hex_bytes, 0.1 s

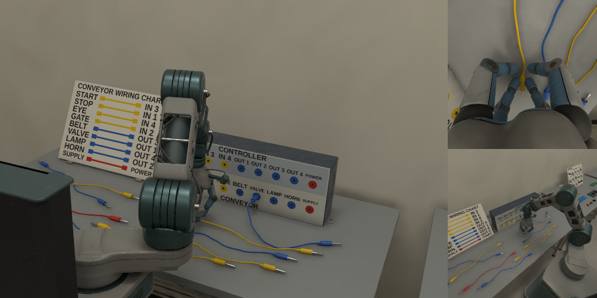R -55 786 1385, 0 100 0, -94 0 -34, 27, tips 0 -26 158, 27 0 158, 0 20 160, -18 0 159. Base. Camera 1625, 2 38 92, 100 -5 0

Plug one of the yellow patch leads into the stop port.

804801786800800800EC7800800800800800800800800800800800800800800800
